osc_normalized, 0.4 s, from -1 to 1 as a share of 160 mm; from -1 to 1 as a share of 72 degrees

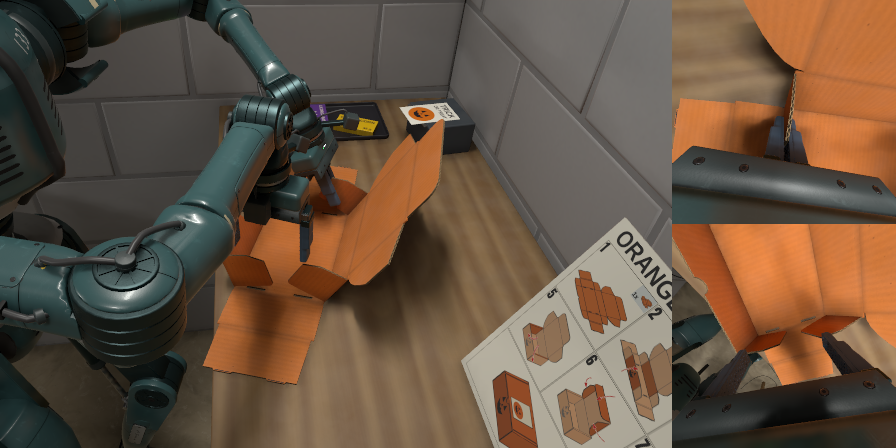R 394 81 108, 0 1 -100, 99 -14 0, 101. L 465 297 41, 42 -7 -91, -14 -99 1, 3. Base. Camera 552 -490 660, -8 75 -65, 99 14 4

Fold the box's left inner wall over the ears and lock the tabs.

[0.000, 0.000, 0.000, 0.000, 0.000, 0.000, -0.84, -0.026, 0.003, -0.027, 0.000, 0.022, -0.001, 1.00, 0.000, 0.000, 0.000]
